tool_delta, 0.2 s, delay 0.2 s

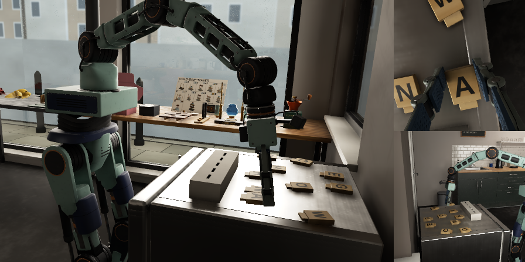R 180 305 724, 17 98 -4, -21 0 -98, 44. Base. Camera 1205, 1 22 98, 100 -4 0

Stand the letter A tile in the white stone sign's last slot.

R482490459493527517491 B500500500
